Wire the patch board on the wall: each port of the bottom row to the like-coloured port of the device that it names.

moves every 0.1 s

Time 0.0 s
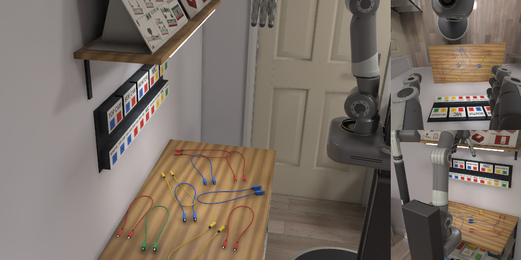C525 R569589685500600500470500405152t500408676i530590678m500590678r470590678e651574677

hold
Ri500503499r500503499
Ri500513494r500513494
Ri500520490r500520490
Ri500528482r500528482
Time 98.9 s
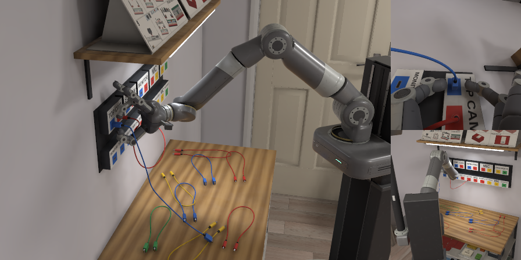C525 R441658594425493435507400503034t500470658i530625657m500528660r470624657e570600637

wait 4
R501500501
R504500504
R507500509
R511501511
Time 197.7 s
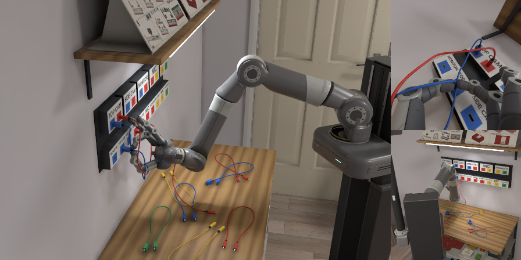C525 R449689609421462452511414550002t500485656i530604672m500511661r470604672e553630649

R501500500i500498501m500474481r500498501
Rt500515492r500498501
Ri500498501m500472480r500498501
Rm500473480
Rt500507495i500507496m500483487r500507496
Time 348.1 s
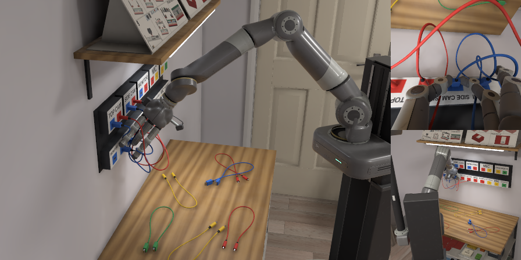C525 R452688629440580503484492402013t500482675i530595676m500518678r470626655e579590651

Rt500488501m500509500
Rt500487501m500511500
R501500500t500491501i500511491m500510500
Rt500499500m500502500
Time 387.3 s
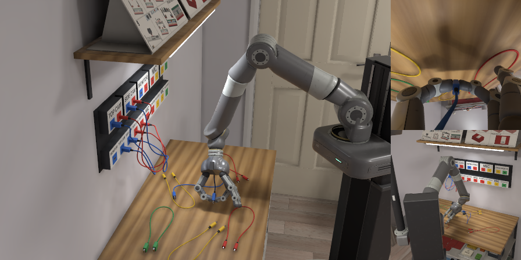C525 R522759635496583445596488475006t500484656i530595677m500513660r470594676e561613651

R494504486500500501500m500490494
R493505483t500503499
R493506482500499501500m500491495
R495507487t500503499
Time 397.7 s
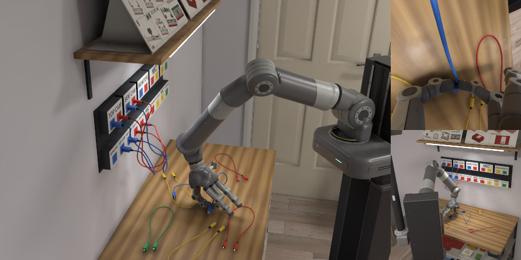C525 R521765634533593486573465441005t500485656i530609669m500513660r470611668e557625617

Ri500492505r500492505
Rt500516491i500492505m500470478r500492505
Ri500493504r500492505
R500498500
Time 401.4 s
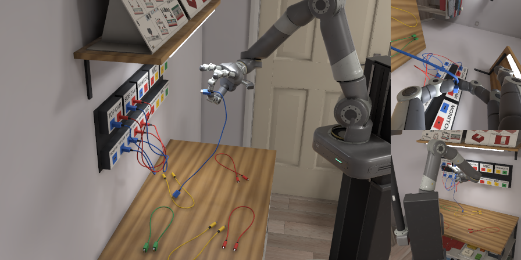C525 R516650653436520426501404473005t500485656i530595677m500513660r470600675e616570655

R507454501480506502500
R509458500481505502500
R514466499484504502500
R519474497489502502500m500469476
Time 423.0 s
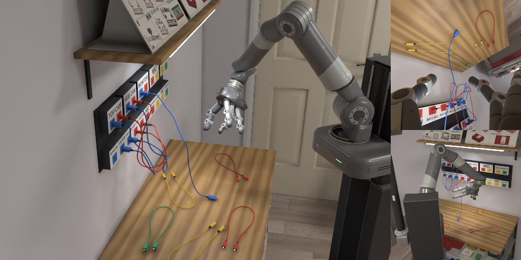C525 R525700678460576449557477421071t500444676i530625657m500538678r470621660e587584645

R511525500523479499500t500509500m500488500
R511526498522478498500t500511500m500494500
R510526497520476498500t500512500m500494500e488511469
R508526494519473499500t500512500
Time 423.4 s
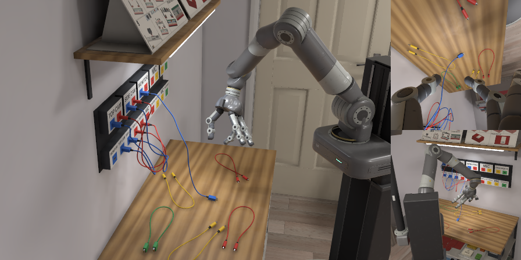C525 R530711677477591465582499442050t500456676i530625657m500529678r470621660e582587634

R506526490517471500500t500512500
R505526487515468500500t500513500
R504527484513466501500t500508498i500499501m500488496r500502498
R502527482512464501500t500503500i500500499m500500499r500503497
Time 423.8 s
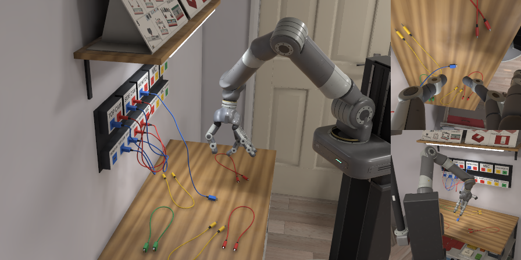C525 R532722673488596476598508483035t500467676i530624657m500526678r470621660e578593622

R502527481511463501500t500503499m500502500r500505496
R502527480509463500500t500502500m500506502e493517474
R502526481508462499500i500505496r500504496e493519474
R501526481507462499500i500505496r500501499e494518476
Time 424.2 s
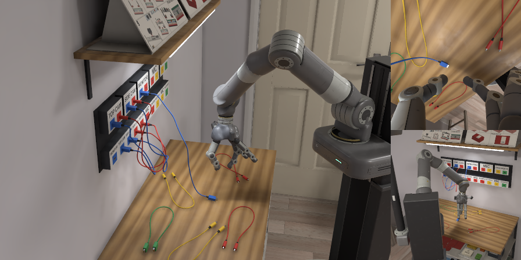C525 R533735664500599488588506548034t500469676i530621660m500527678r470625657e575600612

R501526480506463498500
R500525481505464497500
R496523484503470497500
R493520489502477497500
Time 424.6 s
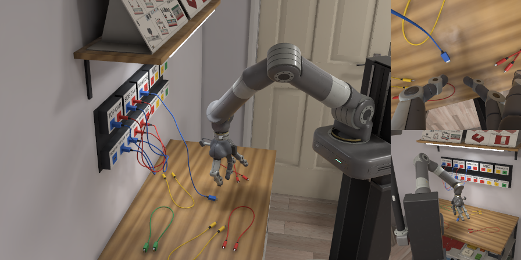C525 R532746656509600496554498584034t500470676i530625657m500527678r470625657e572608603

R488516494501485498500
R484512496501492499500
R482510499500497500500
R481508501
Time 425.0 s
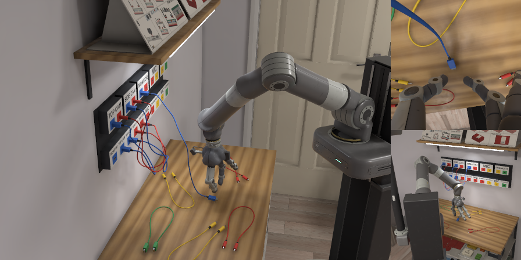C525 R525751655511599498544497590034t500470676i530625657m500527678r470625657e568615602

R481507502
R483507500500500500500
R489505500
R494502501
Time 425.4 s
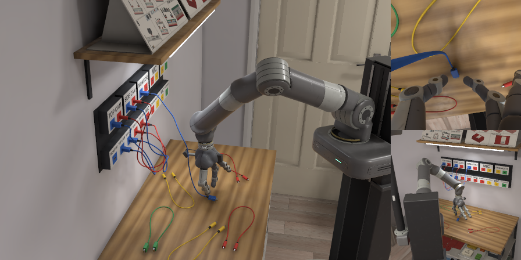C525 R519754655511599498544497590034t500470676i530625657m500527678r470625657e565620604

hold
hold
hold
R500501499
R500503499500498500500
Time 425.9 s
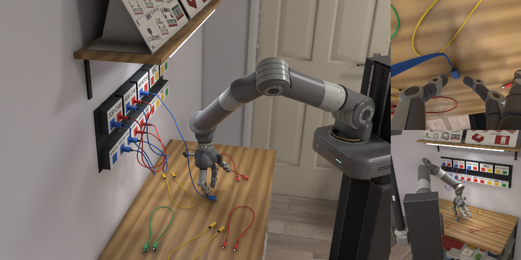C525 R519754655511599498544497590034t500470676i530625657m500527678r470625657e564620604

R501508498500496500500
R501512498500495500500
R501515498500495501500
R501516498500496501500
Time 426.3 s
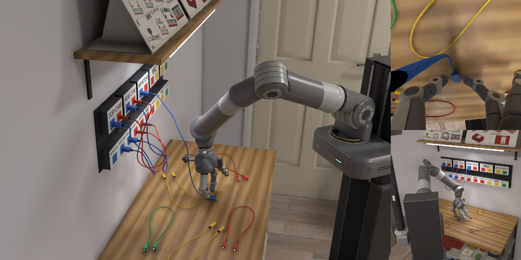C525 R519760654510599499537497593034t500470676i530625657m500527678r470625657e563623604

R501514499501498500500
R500510500
R500507500
hold
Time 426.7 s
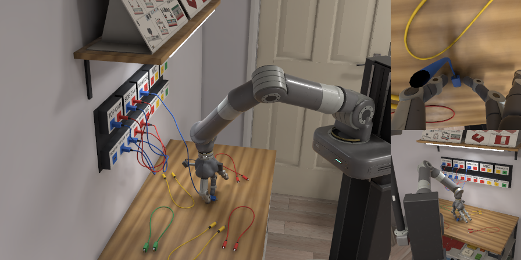C525 R519763654511599500536496593034t500470675i530625657m500527678r470625657e562626603

R500502500
Rt500500501
Rt500500501
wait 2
R502502500t500503501m500496500
R503502500t500504500m500495500
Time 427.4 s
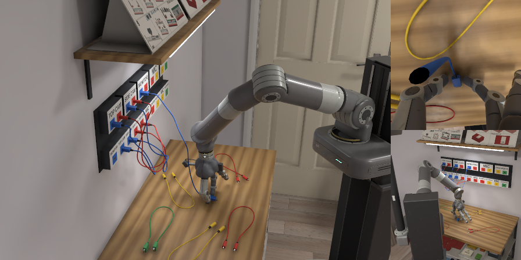C525 R519763654510599499536497593033t500471676i530625657m500527678r470625657e562626604

R504502500t500505500m500495500
Rt500506500m500495500
Rm500495500
Rt500505500m500495500
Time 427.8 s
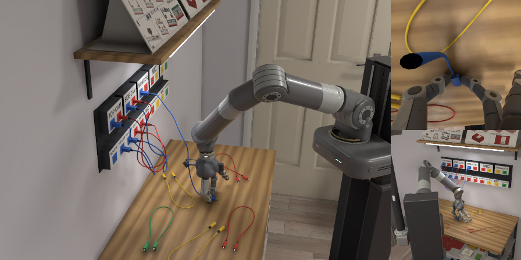C525 R520763654510600499536497593021t500475676i530625657m500520678r470625657e562625604

Rt500505500m500495500
Rt500503500m500499500
Rt500505498i500499501m500493497r500498502
Rt500509497i500495504m500487495r500494505
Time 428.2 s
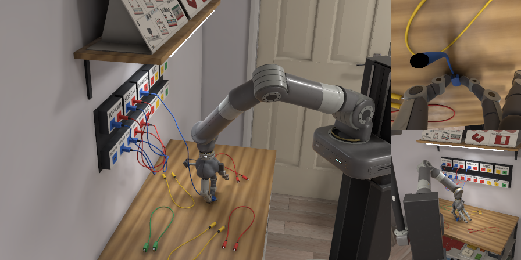C525 R520763654510600499536497593019t500476676i530625657m500519678r470625657e562625604

R501501501t500512495i500493506m500482492r500493506
R501500501i500493506m500483493r500493506
R501497501t500512496i500492506m500483493r500492506
R502493500t500511496i500492506r500492506
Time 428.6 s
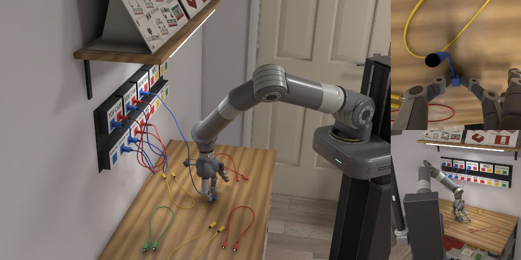C525 R520762654511599500536496593015t500478675i530616664m500517677r470615665e562625603

R503489499i500492506r500492506
R503489499i500492505r500492505
R502491500i500492505r500493504
R501495500i500493504r500497502
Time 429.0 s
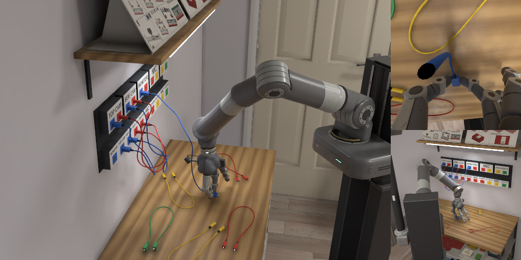C525 R521759654510599500536496593015t500478675i530607670m500517677r470606671e564622603

Ri500493504r500495503
hold
Ri500495503r500497502
Ri500496502r500498501
hold
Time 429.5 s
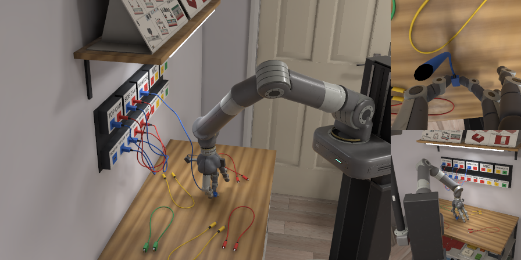C525 R521758654511599500536496593015t500478675i530599675m500517677r470603673e564622602

R501500499501501501500r500500499
R502500496502501504500i500499500r500499500
R504499490505503508500i500499500r500498501e514493480
R506499485508505512500i500498500r500495502e522490470
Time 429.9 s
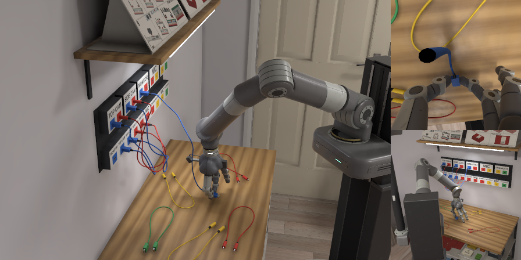C525 R522758652505600503539495592015t500478675i530597676m500517677r470601674e567620598

R508500482509506516500e527486468
R509500482510507517500e528485472
R508500485508506514500i500499501r500497501e524487479
R506500487506504511500e516488491
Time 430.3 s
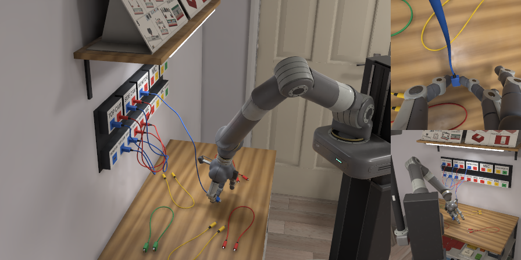C525 R525758645483597517548493587015t500478675i530595676m500517677r470596676e578614587

R505500489505504510500e513492492
R506500490505504510500e518504476
R507501490505503510500e526521457
R505501489505503511500
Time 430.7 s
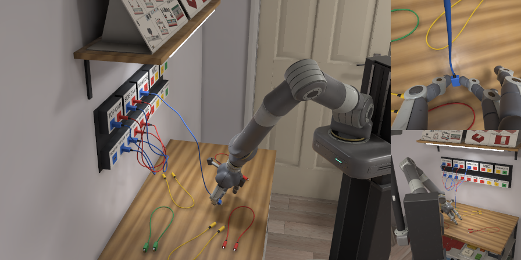C525 R527758641470592525554494584015t500478675i530595677m500517677r470594676e586616577

R504500489505504511500
R505501488506505513500
R506502485506504515500
R505503487505503513500
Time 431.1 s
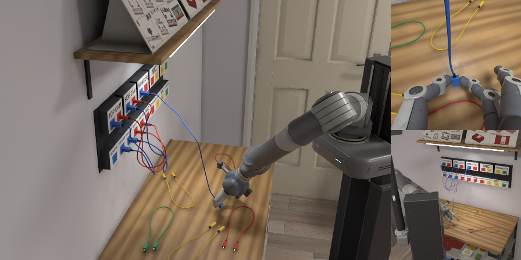C525 R529758635455582535559499580015t500478675i530595677m500517677r470594676e605634555

R503504493503502508500
R500504498501501504500
R500503499
R501502499
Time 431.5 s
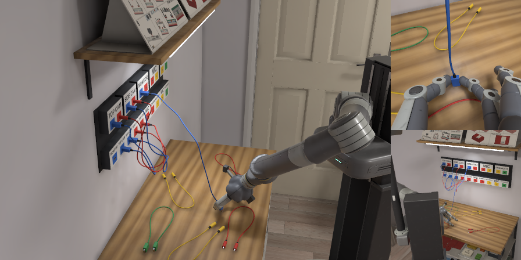C525 R530760633450578538561501579015t500478675i530594677m500517677r470594676e614643550

hold
hold
Rt500510497m500485494
Rt500504499m500493498
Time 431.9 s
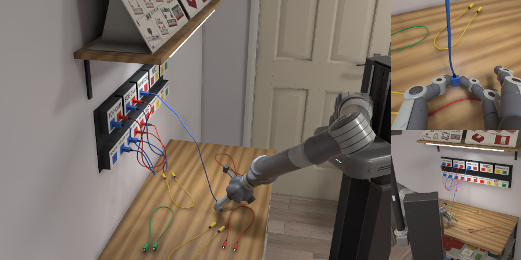C525 R530760633450578538561501579015t500478675i530594677m500517677r470594676e614643549

Rt500499500m500501500
Rt500498500m500502500
Rt500497500m500503500
Rt500496500m500503500
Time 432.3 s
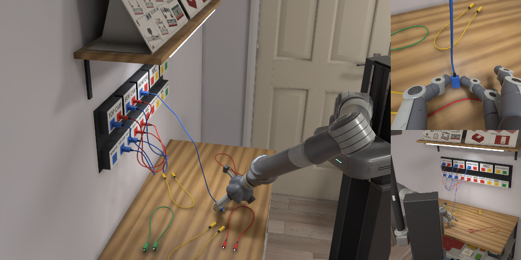C525 R530760633450578538561501579021t500476676i530594677m500520678r470594676e614643549

Rt500493500i500511494m500508500r500511494
Rt500495500i500517491r500520489
Ri500517490m500506500r500520489
Ri500516489r500515490
